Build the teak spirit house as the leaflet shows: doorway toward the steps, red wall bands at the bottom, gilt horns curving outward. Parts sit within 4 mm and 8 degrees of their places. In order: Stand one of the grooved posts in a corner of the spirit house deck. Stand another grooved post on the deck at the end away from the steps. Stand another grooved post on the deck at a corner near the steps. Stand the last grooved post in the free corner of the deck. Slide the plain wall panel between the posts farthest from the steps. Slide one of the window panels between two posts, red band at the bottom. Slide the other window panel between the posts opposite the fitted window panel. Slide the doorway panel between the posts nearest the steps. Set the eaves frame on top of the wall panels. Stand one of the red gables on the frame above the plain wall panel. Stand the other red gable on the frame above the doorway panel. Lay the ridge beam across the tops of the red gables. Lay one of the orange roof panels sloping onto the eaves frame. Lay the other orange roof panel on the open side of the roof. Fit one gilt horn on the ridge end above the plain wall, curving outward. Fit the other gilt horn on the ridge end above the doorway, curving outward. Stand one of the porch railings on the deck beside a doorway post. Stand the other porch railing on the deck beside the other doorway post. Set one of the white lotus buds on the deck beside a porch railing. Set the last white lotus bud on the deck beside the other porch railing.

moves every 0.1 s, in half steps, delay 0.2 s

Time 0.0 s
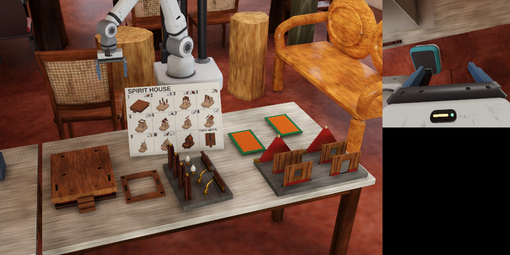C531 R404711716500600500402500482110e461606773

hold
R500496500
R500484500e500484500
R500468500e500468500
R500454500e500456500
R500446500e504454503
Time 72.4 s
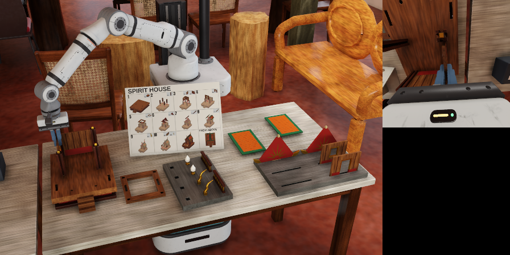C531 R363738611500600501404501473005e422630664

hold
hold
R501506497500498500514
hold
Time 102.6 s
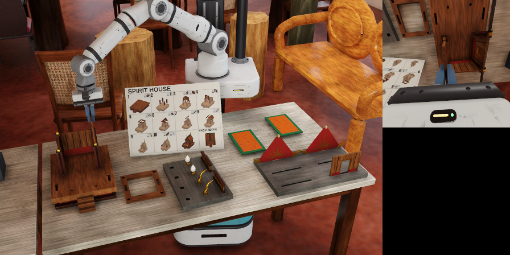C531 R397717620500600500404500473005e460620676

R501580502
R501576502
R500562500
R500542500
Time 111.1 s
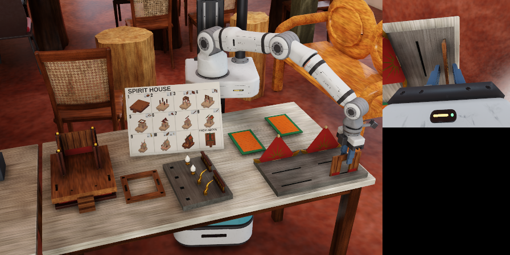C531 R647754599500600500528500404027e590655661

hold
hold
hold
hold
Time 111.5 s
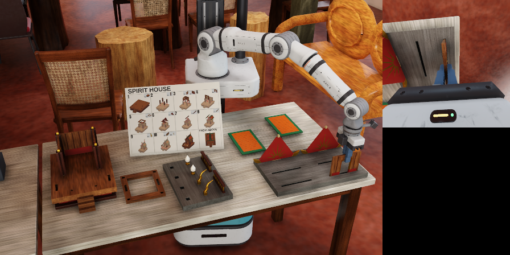C531 R647754599500600500528500404006e590655661

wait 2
R500478500
R498454501
R486426503500502500500
R470412507500504500500
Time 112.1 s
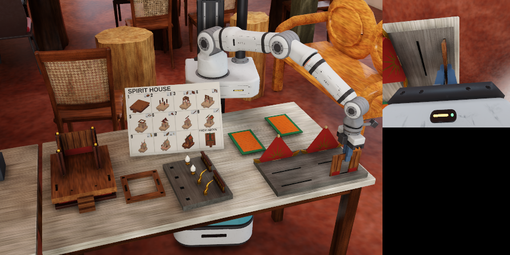C531 R647750599500600500528500404005e590652662

R445412512500506500500
R422426515501508502500
R401450519501508502500
R391470520501506502500
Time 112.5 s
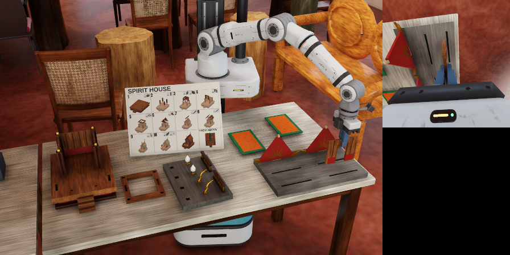C531 R634731602500600500524500403005e583632664

R387482522500504500500
R386486521500506500500
R386486521501506502500
R386486521501506502500
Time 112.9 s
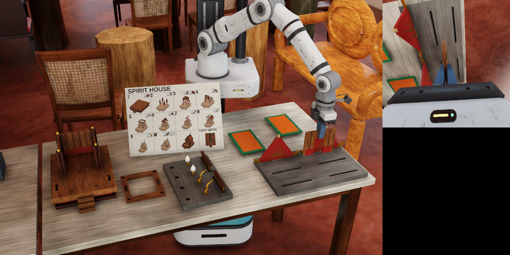C531 R614728605500600499520499402005e570614668

R387486522501506502500
R387486522501506502500
R387484522501506502500
R387486522500506500500
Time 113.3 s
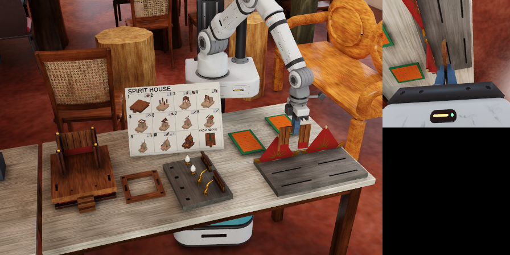C531 R590725610500600500516500401005e557603671

R387486522500506500500
R387486522501506502500
R387484522501506502500
R388486524
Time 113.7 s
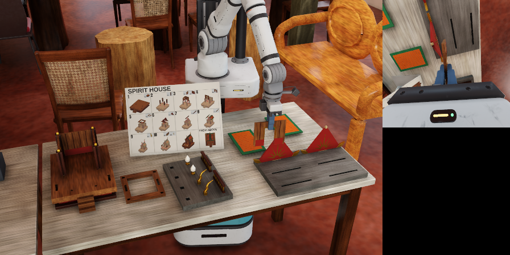C531 R563722615500600500511500401005e544595675

R388486524500504500500
R388486524501506502500
R387484522501506502500
R388486524501506502500
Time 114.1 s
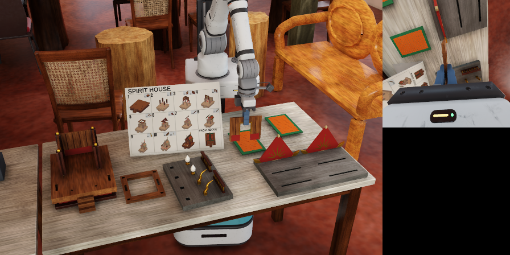C531 R543719620500600500508500400005e532590680

R388486524501506502500
R388486524501506502500
R388486524498506501500
R386486525498506501500
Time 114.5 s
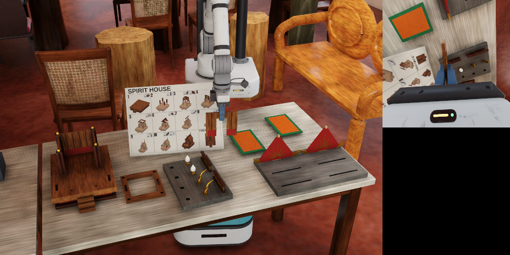C531 R519716625500600500504500400005e521586685

R386484525501506502500
R387484527501506502500
R389486526501506502500
R387486527501506502500
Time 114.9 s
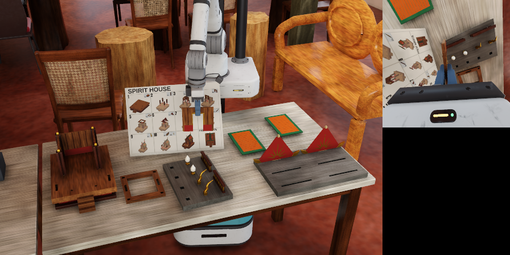C531 R496713631500600500499500400005e512584690

R386486525501506502500
R386486525
R386486525501504502500
R387486527501506502500
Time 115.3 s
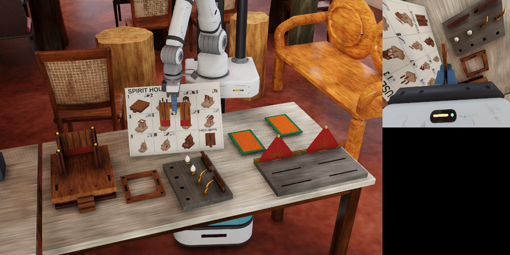C531 R470710637500600500495500400005e502584693

R387486527501506502500
R387486527501506502500
R386484525501506502500
R387486527500506500500
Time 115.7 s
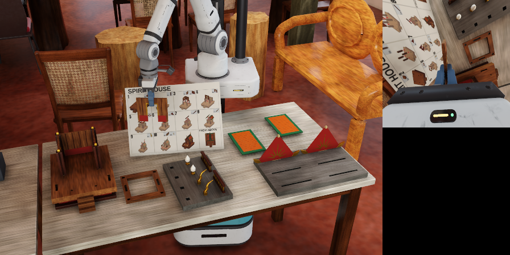C531 R449708643500600500491500400005e493586696

R388486529498506501500
R386486530499506503500
R386484530501506502500
R388486529501506502500
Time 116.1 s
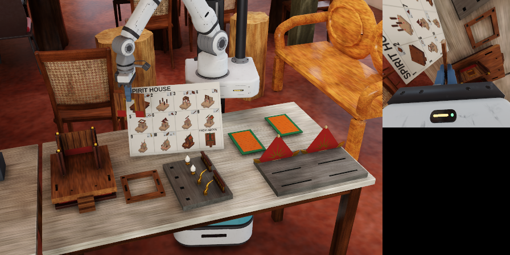C531 R426705649500600500487500401005e482589697

R389486530501506502500
R389486530500506500500
R389486530500506500500
R389486530
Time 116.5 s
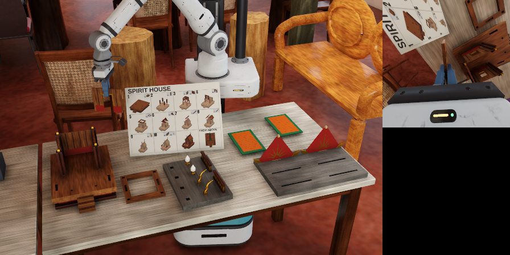C531 R403702655500600500483500402005e470596698

R389486530501504502500
R389486530501506502500
R393490528499506503500
R401496526498506501500
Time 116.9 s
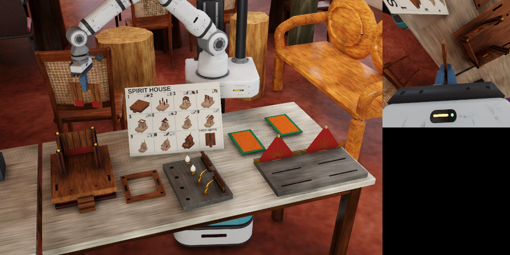C531 R379699662500600501479501402005e457606699

R426512522500504500500
R450526513
R478522505
R494508501
